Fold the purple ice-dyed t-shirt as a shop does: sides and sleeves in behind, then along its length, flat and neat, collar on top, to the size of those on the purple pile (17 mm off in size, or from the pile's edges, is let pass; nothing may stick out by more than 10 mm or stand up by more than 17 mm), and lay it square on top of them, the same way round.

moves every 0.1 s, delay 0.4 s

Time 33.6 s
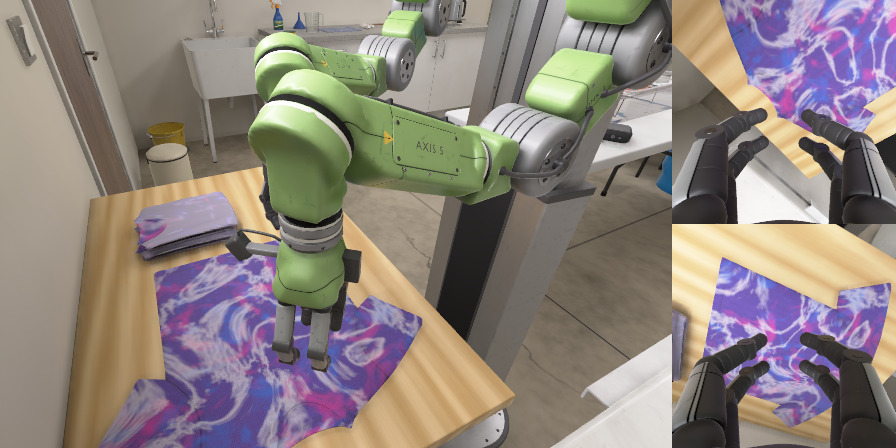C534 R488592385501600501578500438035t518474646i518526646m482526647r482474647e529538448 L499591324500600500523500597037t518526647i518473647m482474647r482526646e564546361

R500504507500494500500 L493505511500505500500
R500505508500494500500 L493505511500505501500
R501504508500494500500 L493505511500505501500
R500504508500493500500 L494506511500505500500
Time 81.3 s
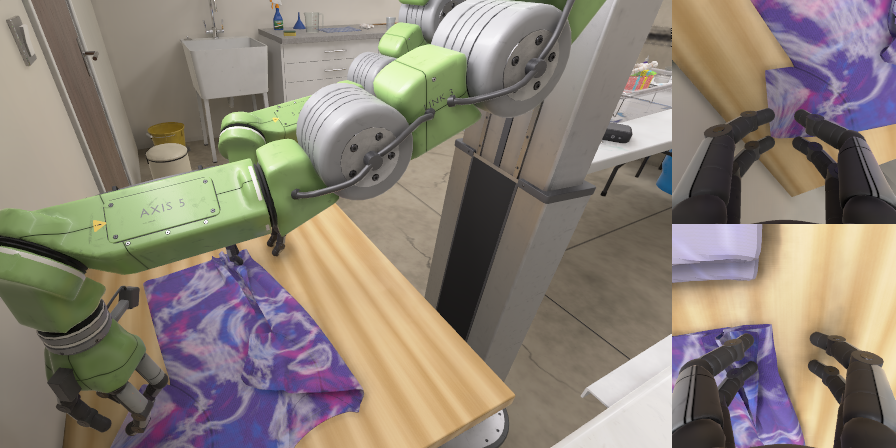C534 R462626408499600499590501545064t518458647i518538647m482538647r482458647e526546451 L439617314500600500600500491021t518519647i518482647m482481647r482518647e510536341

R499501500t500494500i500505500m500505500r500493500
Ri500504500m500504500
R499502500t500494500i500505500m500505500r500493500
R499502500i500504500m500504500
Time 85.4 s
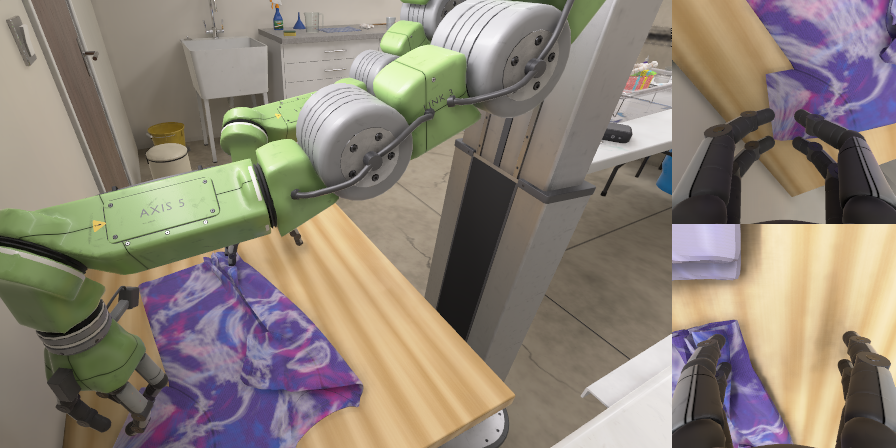C534 R466624409503600501589496545126t518426647i518574647m482574647r482426646e527545451 L439617314500600500600500491021t518519647i518482647m482481647r482518647e510536341

R506500503
R506500503t500501500
R507500503
R507500503r500500501e503496502
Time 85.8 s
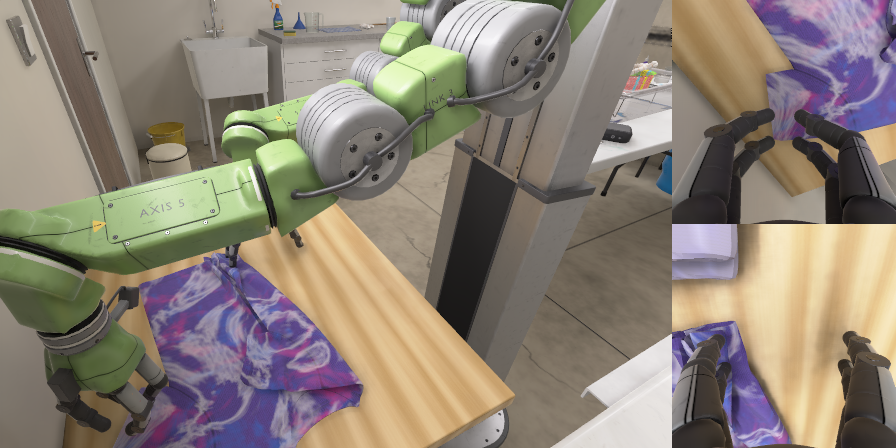C534 R467625410503600501589497545126t518426647i518574647m482574647r482426646e527546451 L439617314500600500600500491021t518519647i518482647m482481647r482518647e510536341

R508500503t500501500
R508500504r500501501
R509500504
R508499504t500501500
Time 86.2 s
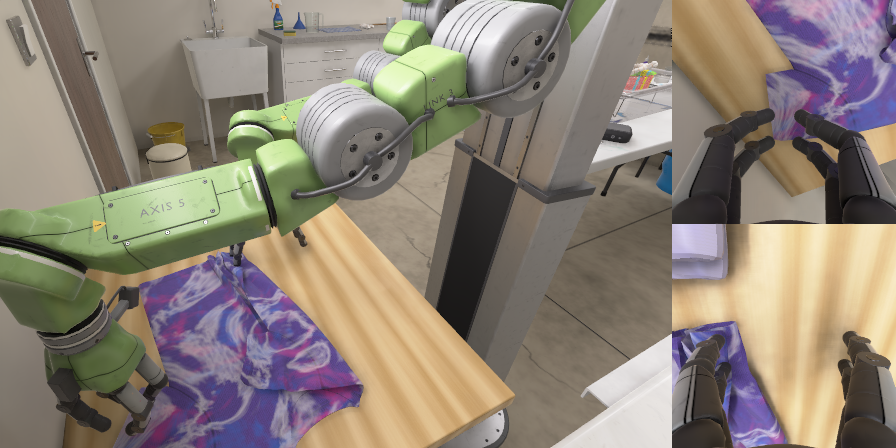C534 R469625411503600501589497545126t518426647i518574647m482574647r482426646e529546453 L439617314500600500600500491021t518519647i518482647m482481647r482518647e510536341

R509500504r500502500
R509500504
R509500504
R509500504
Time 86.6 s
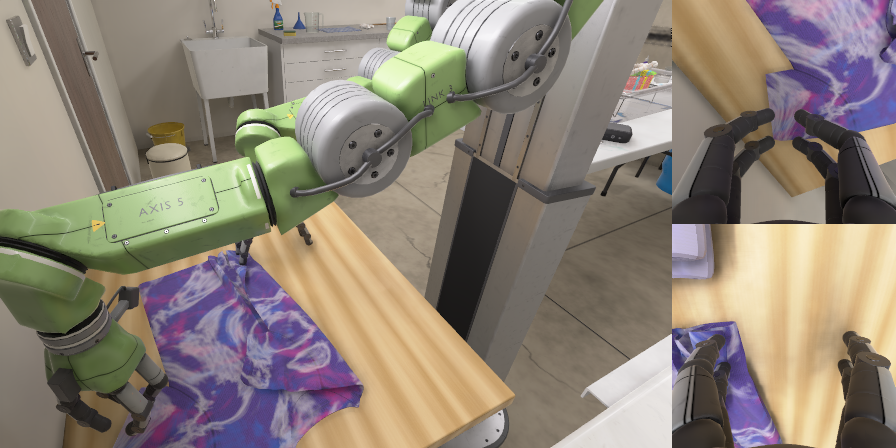C534 R472625412503600501589497545126t518426647i518574647m482574647r482425647e532545454 L439617314500600500600500491021t518519647i518482647m482481647r482518647e509535341

R509500504
R509500504
R509500504t500499500r500499500
R509500504
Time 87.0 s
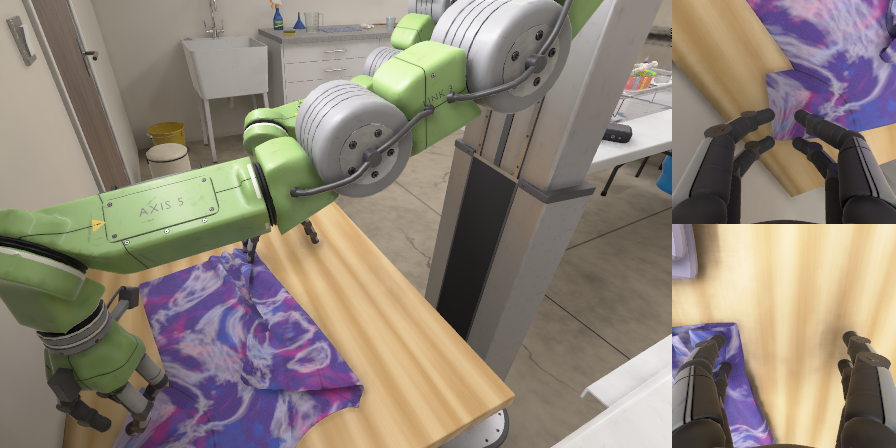C534 R475625414503600501589497545126t518426646i518574647m482574647r482427647e534544456 L439617314500600500600500491021t518519647i518482647m482481647r482518647e509535341

R509500504
R509500504t500501501
R509500504
R508500504t500501500
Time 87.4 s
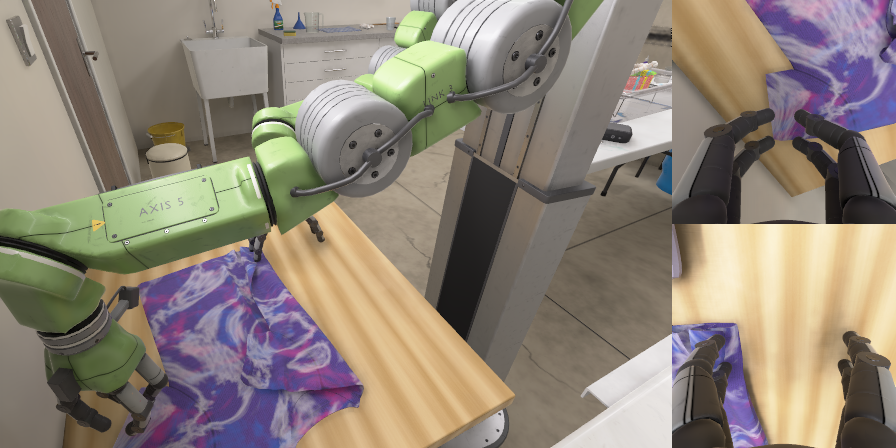C534 R479625415503600501589497545126t518426646i518574647m482574647r482426646e537544458 L439617314500600500600500491021t518519647i518482647m482481647r482518647e509535341

R507499503
R507499503
R507500503
R507500503
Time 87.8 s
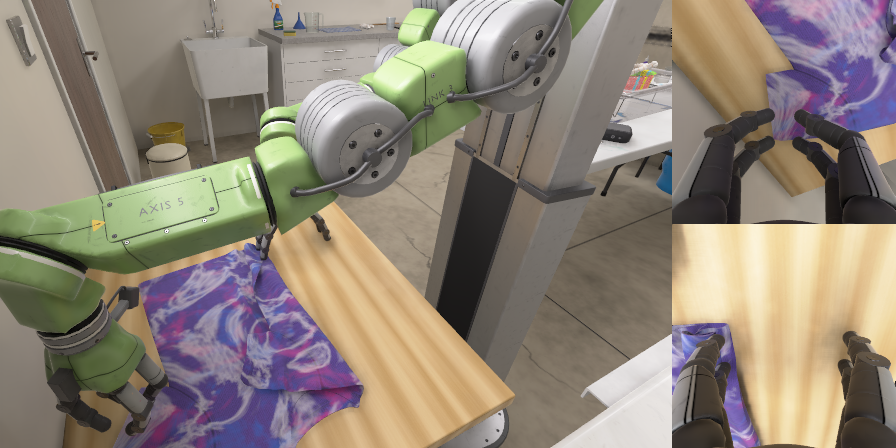C534 R482625417503600501589497545126t518426647i518574647m482574647r482425646e540544460 L439617314500600500600500491021t518519647i518482647m482481647r482518647e509535341

R506500502e504502503
R505499502e503505503 Le499500500
hold
hold
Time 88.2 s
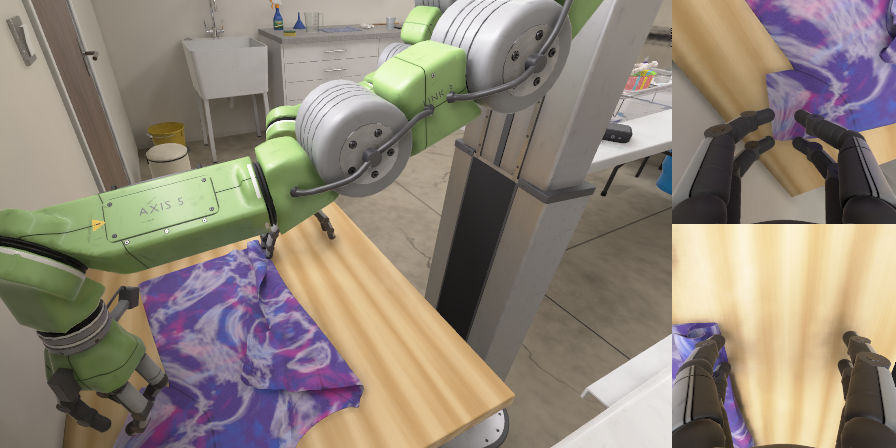C534 R485625418503600501589497545126t518426646i518574647m482574647r482425646e542543462 L439617314500600500600500491021t518519647i518482647m482481647r482518647e509535341

hold
hold
hold
hold
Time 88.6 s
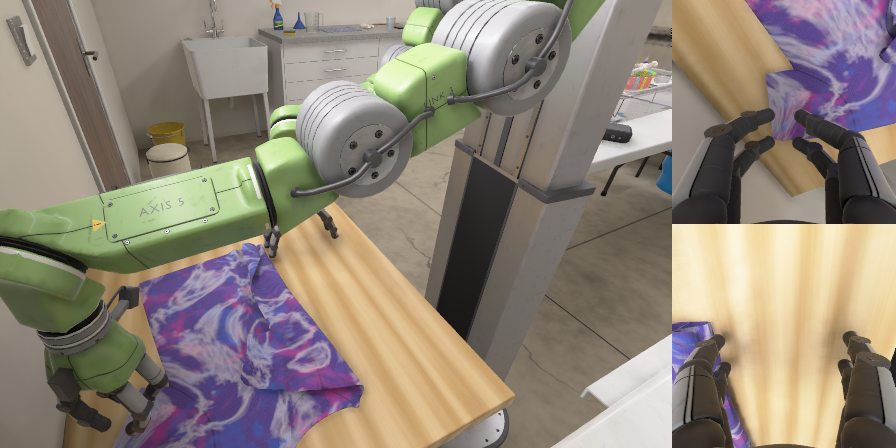C534 R486625418503600501589497545126t518426646i518574647m482574647r482425646e544544463 L439617314500600500600500491021t518519647i518482647m482481647r482518647e509535341

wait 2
R500498500
R500496500
R499494500500499501500
R498493500
R497492499500498500500e498504498 Le499498500
R496492498499498500500t500503500i500497500m500497500r500503500e497505498
R494492498t500509500i500491500m500491500r500509500e497503497
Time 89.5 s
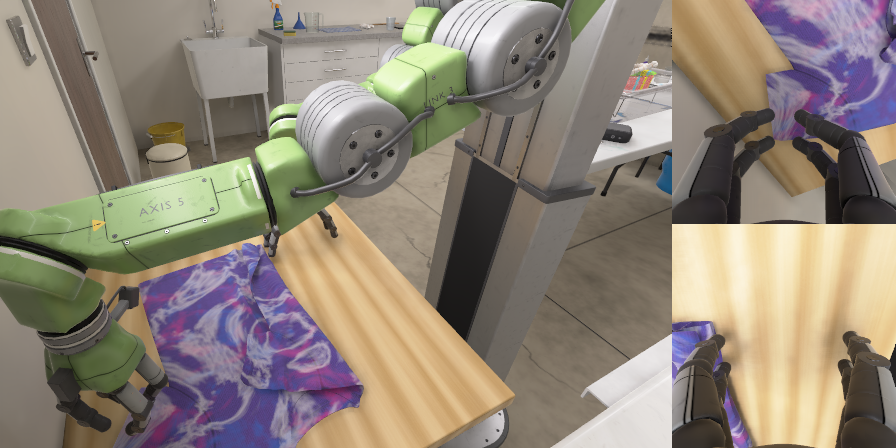C534 R486624418503600501589497545126t518426646i518574647m482574647r482425646e544544463 L439617314500600500600500491021t518519647i518482647m482481647r482518647e509535341

R493492498500499501500t500512500i500488500m500488500r500512500
R491492498500498501500t500511500i500490499m500490499r500511500
R491493497t500508500i500490499m500490499r500511500
R489494497500498500500t500506500i500491500m500491500r500510500
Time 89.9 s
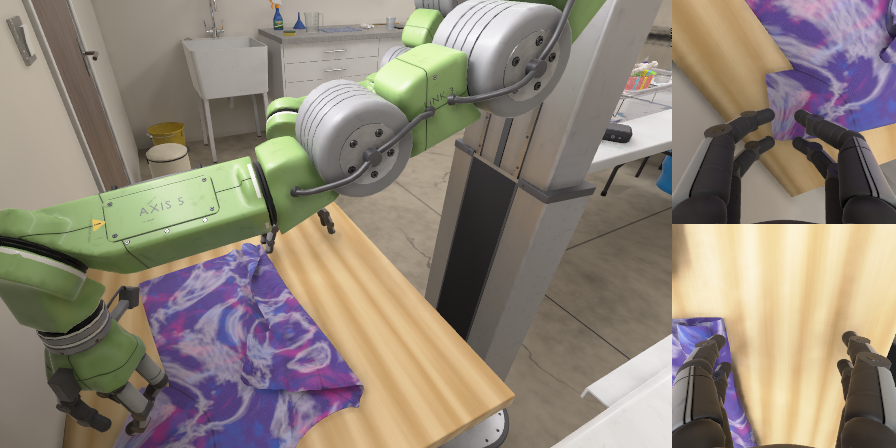C534 R484621418503600501588497547126t518428646i518572647m482572647r482427647e543545463 L439617314500600500600500491021t518519647i518482647m482481647r482518647e509535341

R487494496500498501500t500505500i500495500m500495500r500504500
R486495495500498501500t500505500i500496500m500496500r500504500
R486495495500498501500t500502501i500488500m500488500r500511500
R485496495499498501500t500497500i500498500m500498500r500501500
